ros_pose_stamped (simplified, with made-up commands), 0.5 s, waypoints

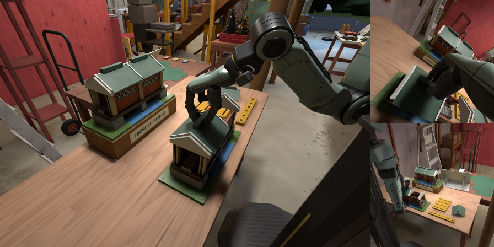R 46 449 218, 1 1 -100, 47 88 2, 13, tips 19 38 148, 30 69 150, 8 70 149, -13 51 68. Base. Camera -385 478 508, 81 4 -59, 6 -100 2
pose: {position: {x: 0.0462, y: 0.4492, z: 0.2178}, orientation: {x: 0.245, y: 0.970, z: 0.008, w: 0.004}}
gripper: {position: 0.0130}
thumb: {thumb_x: 0.0189, thumb_y: 0.0377, thumb_z: 0.1484}
index: {index_x: 0.0304, index_y: 0.0695, index_z: 0.1495}
middle: {middle_x: 0.0081, middle_y: 0.0701, middle_z: 0.1494}
ring: {ring_x: -0.0133, ring_y: 0.0514, ring_z: 0.0676}
base: {forward: 0.0000, left: 0.0000, turn_left: 0.000}

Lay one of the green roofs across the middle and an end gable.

pose: {position: {x: 0.0476, y: 0.4480, z: 0.2405}, orientation: {x: 0.245, y: 0.970, z: 0.007, w: 0.004}}
gripper: {position: 0.0230}
thumb: {thumb_x: 0.0189, thumb_y: 0.0348, thumb_z: 0.1479}
index: {index_x: 0.0302, index_y: 0.0750, index_z: 0.1495}
middle: {middle_x: 0.0081, middle_y: 0.0757, middle_z: 0.1494}
ring: {ring_x: -0.0133, ring_y: 0.0504, ring_z: 0.0706}
base: {forward: 0.0001, left: 0.0000, turn_left: 0.000}
